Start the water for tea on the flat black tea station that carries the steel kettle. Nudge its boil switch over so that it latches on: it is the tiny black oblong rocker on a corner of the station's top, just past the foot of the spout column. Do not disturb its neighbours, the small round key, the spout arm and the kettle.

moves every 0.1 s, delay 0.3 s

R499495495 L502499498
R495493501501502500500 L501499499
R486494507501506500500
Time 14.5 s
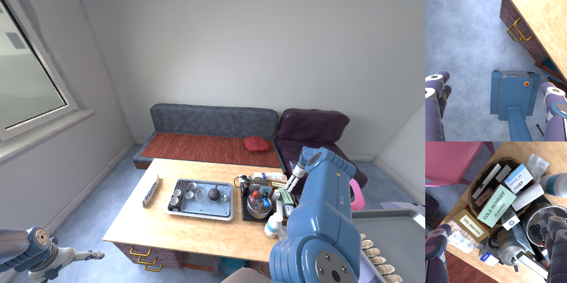C536 R627680388499600499422499437126t500425646i512574647m488574647e597583323 L383666281500600500578500563126t500575645i512426647m488426647e415539243

R477494513502510500500
R470493518503513500500
R466491520505516500500 L501499498
R464489521506518500500
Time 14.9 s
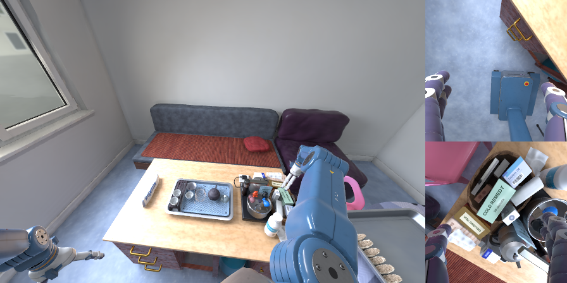C536 R622679393499600501417500444126t500425646i512574647m488574647e592583326 L383666282500600500578500563126t500575645i512426647m488426647e414539243

R465487520506518500500
R466487518505517500500
R466486518506518500500
R468487516506518500500
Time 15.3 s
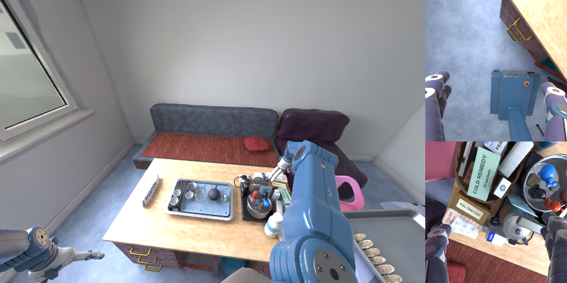C536 R607677405501600508406503466126t500425646i512574647m488574647e586579330 L383666281500600500578500563126t500575645i512426647m488426647e414539243

R469486516507519501500
R471487513507518501500
R471486513507518501500
R472486513507518501500
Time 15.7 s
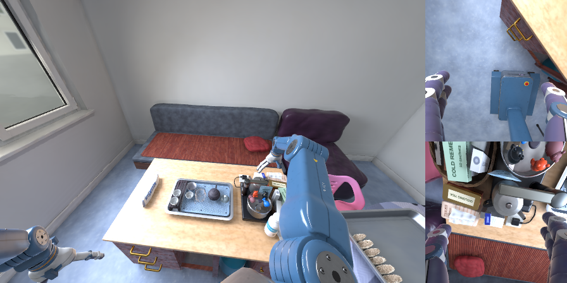C536 R593673415504599516400505492126t500425646i512574647m488574647e579575333 L383666281500600500578500563126t500575645i512426647m488426647e415539243

R473487511507517501500
R474488511508517501500
R475488510508517501500
R475488509509517502500
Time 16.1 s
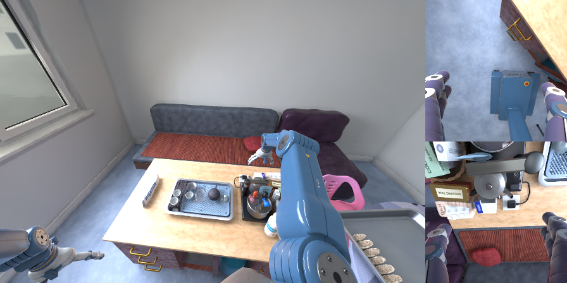C536 R580669424507597524402503519126t500425646i512574647m488574647e572572336 L383666281500600500578500563126t500575645i512426647m488426647e414539243

R475488509510517503500
R476489509509517503500
R475490509510517504500
R474491508510516504500
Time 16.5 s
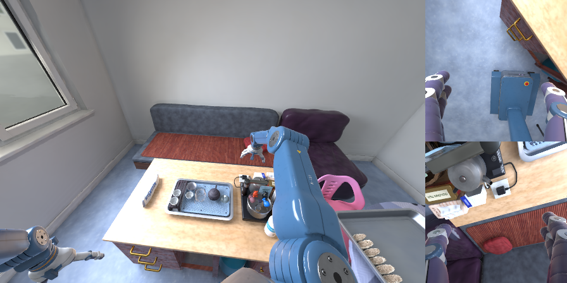C536 R568666431511593534409496542126t500425646i512574647m488574647e564569337 L383666281500600500578500563126t500575645i512426647m488426647e415539243

R476491506510514504500
R479492505509512504500
R485494502507510504500
R489495499506507503500
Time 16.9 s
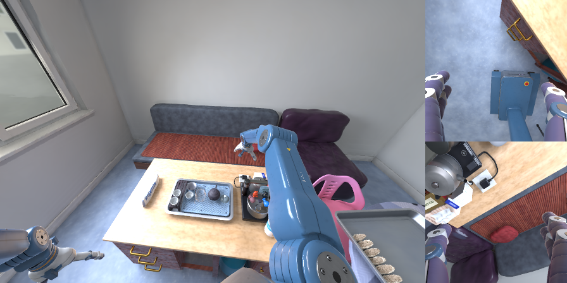C536 R556663437515589544421484560126t500425646i512574647m488574647e556568339 L383666281500600500578500563126t500575645i512426647m488426647e415539243

R495496496504504501500
R500496494502502500500
hold
hold
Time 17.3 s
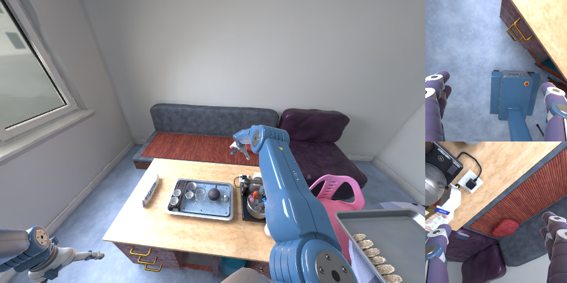C536 R549662440515586549429475566126t500425646i512574647m488574647e551568339 L383666281500600500578500563126t500575645i512426647m488426647e415539243

R505496493
hold
L501500499
R504499493 L501502499
R504504493e484526503 L501506498e494524507
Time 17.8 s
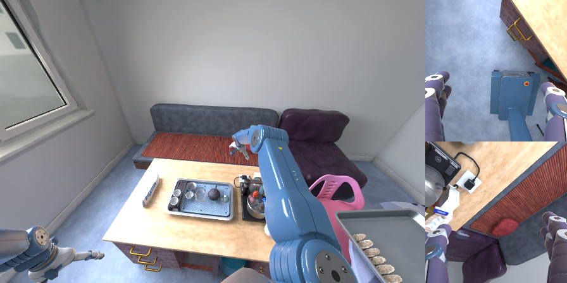C536 R549662441515586549429475566126t500425646i512574647m488574647e551568339 L383666281500600500578500563126t500575645i512426647m488426647e414539243

R504509493e485531503 L501512498e495529507
R504514493e485535503 L501516499e495534507
R503518493e484539503 L501520499e494537508
R503522493e483542503 L501524499e493541508
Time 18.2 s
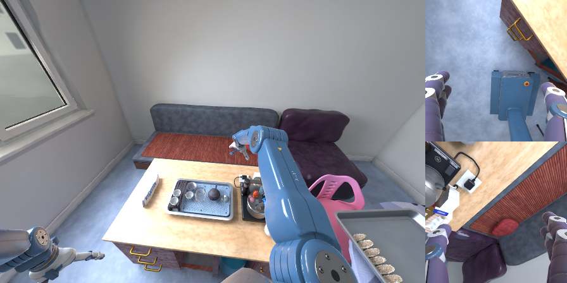C536 R549663441515586549429475566126t500425646i512574647m488574647e551570340 L383667281500600500578500563126t500575645i512426647m488426647e414540243

R504523493e484543503 L501525499e493541508
R504520493e485541503 L501522499e494539507
R503519493e485540502 L501521498e495538507
R503517493e485539502 L501520498e495537507
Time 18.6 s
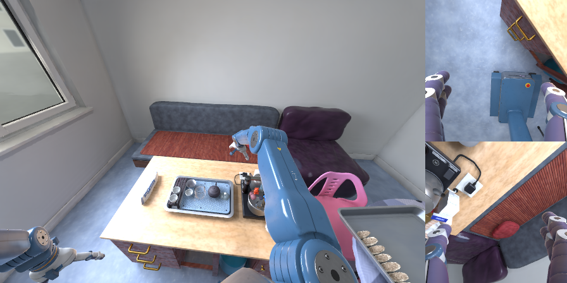C536 R549664441515586549429475566126t500425646i512574647m488574647e550571340 L383668282500600500578500563126t500575645i512426647m488426647e414542243

R504518492e486539502 L501521498e494538507
R503518493e486539502 L501521499e495538507
R503519494e486540502 L501521499e495538507
R503519493e486540502 L501521499e495538507
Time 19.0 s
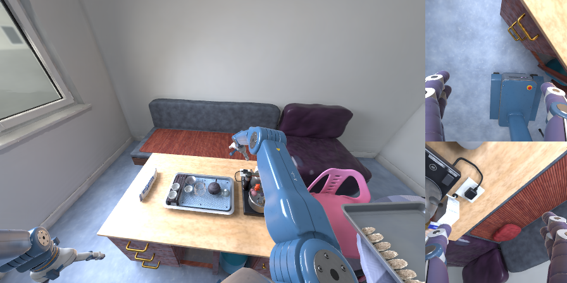C536 R549664441515586549429475566126t500425646i512574647m488574647e550571340 L383668282500600500578500563126t500575645i512426647m488426647e414542244

R503519493e486540502 L501522499e495538507
R503518493e487539502 L501520499e495537507
R503518493e487539502 L501520499e495537506
R504519494e487540502 L501522499e495538507
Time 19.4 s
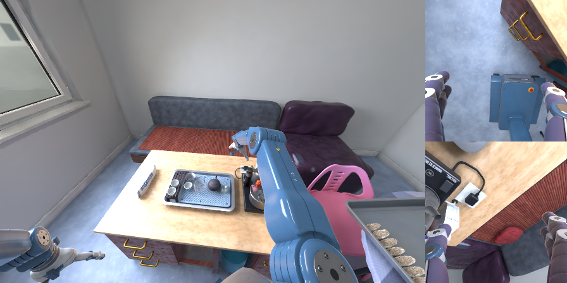C536 R549664441515586549429475566126t500425646i512574647m488574647e550571340 L383668282500600500578500563126t500575645i512426647m488426647e414542244

R504519494e487540502 L501522498e495538507
R503519494e486539502 L501521499e495537507
R502518493e486538502 L501520499e495536507
R502517493e487537502 L501520499e495536506
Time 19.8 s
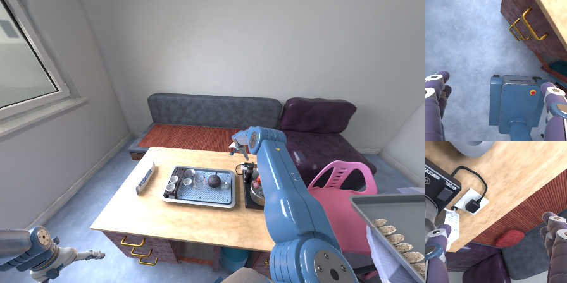C536 R549664441515586549429475566126t500425646i512574647m488574647e549571340 L383668282500600500578500563126t500575645i512426647m488426647e413542244

R503518494e487538502 L501520498e495537506
R503518494e487538502 L501520498e495536506
R503518494e487537502 L501520499e495536506
R503514494e488534502 L501517499e496533506
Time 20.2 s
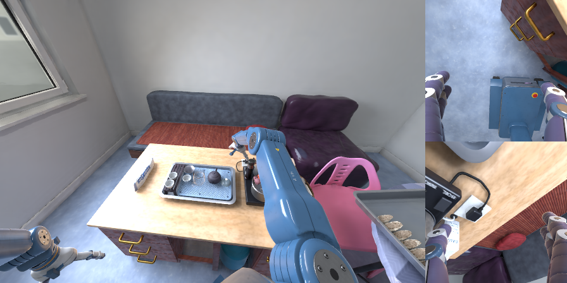C536 R549664441515586549429475566126t500425646i512574647m488574647e549571341 L383668282500600500578500563126t500575645i512426647m488426647e413542244

R503510494e489531502 L501513499e497530504
R503506493 L501507499e496525505
L501502499
hold
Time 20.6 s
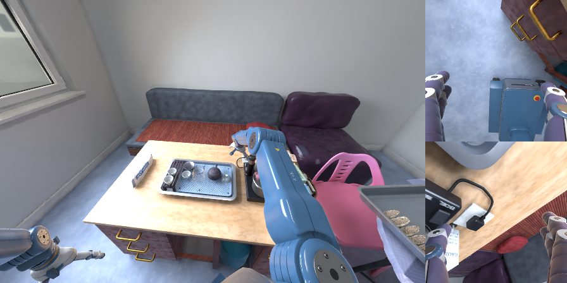C536 R549663441515586549429475566126t500425646i512574647m488574647e549571340 L383668282500600500578500563126t500575645i512426647m488426647e414541244

hold
R502498494
hold
hold
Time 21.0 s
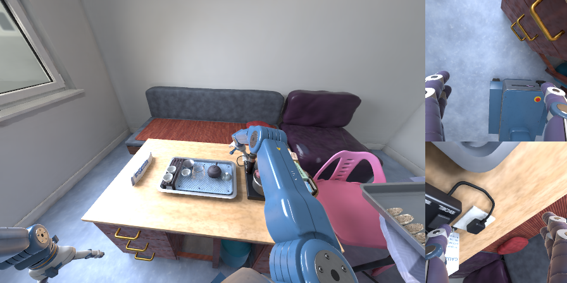C536 R549662441515586549429475566126t500425646i512574647m488574647e549569341 L382666282500600500578500563126t500575645i512426647m488426647e414540244

R504499493
R506500493
R507502493
R507502493
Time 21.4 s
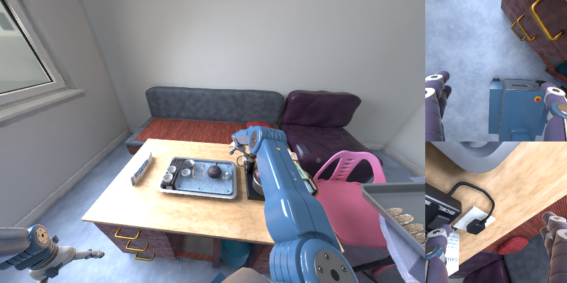C536 R549663441515586549429475566126t500425646i512574647m488574647e549569341 L382667282500600500578500563126t500575645i512426647m488426647e414540244

R506501493
R505501493
R504502493
R503502493
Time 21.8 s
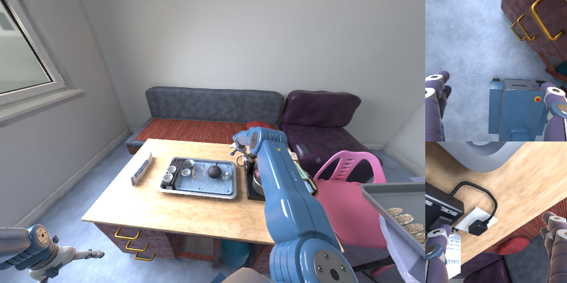C536 R550664441515586549429475566126t500425646i512574647m488574647e550570341 L382667282500600500578500563126t500575645i512426647m488426647e414540244

R502502493
R502503494
R503497494
hold
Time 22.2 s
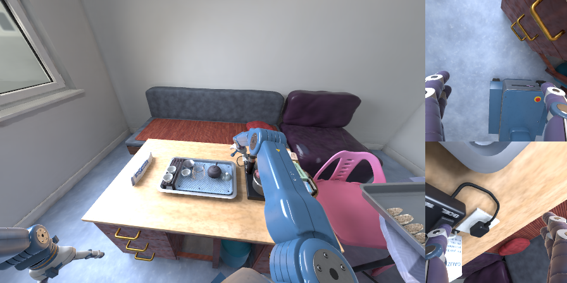C536 R551666441516586549429475566126t500425645i512574647m488574647e550572341 L382667282500600500578500563126t500575645i512426647m488426647e414540244

hold
R502497494
hold
hold
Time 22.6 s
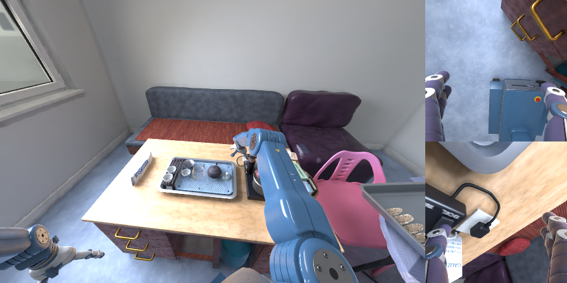C536 R551666441516586549429475566126t500425645i512574647m488574647e550572341 L382667282500600500578500563126t500575645i512426647m488426647e414540244

R500485494
R497471494
R493458493 L501499498
R490451493
R488448494
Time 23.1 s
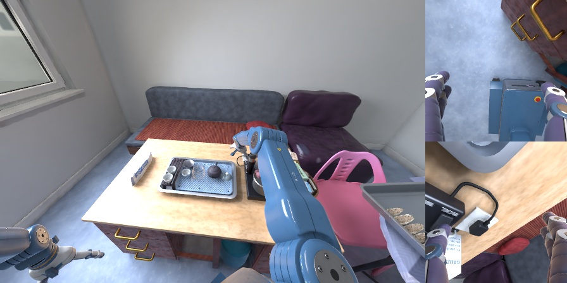C536 R550661440515586549429475566126t500425645i512574647m488574647e551567340 L382667282500600500578500563126t500575645i512426647m488426647e414540244

R487449495
R487453496
R487456497
R490466497
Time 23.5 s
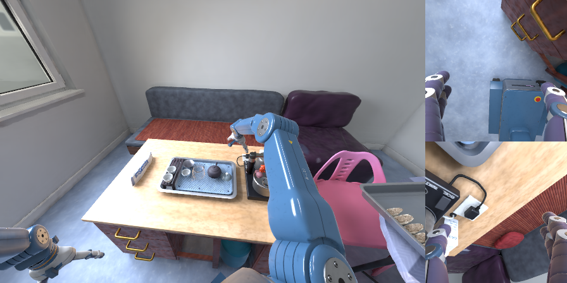C536 R543641440515585550429475566126t500425645i512574647m488574647e553555337 L382667282500600500578500563126t500575645i512426647m488426647e414540244

R493474497
R498487497
R502495496
R504499495
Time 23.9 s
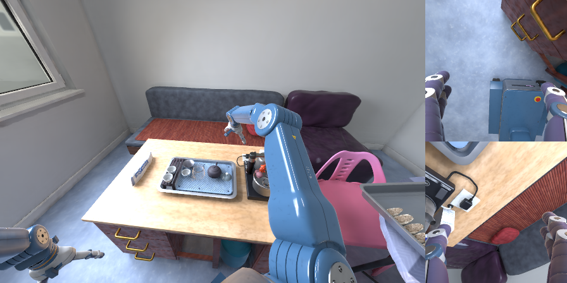C536 R538626441515586549429475566126t500425645i512574647m488574647e550549335 L382667282500600500578500563126t500575645i512426647m488426647e414540244

hold
hold
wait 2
R504498494
hold
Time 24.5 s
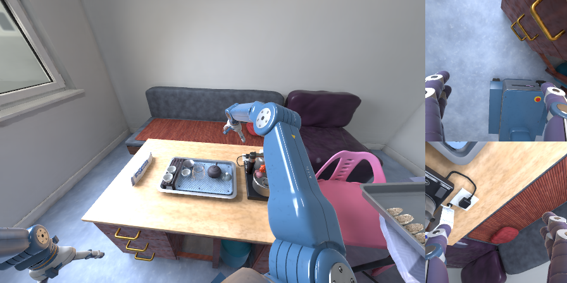C536 R537625441515586549429475566126t500425645i512574647m488574647e550548335 L382667282500600500578500563126t500575645i512426647m488426647e414540244

hold
R504499495
hold
hold
hold
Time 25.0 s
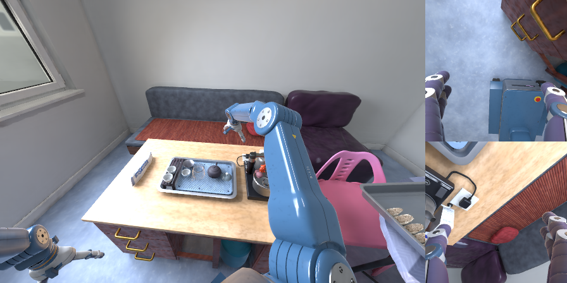C536 R537625441515586549429475566126t500425645i512574647m488574647e550548334 L382667282500600500578500563126t500575645i512426647m488426647e414540244

hold
hold
hold
hold
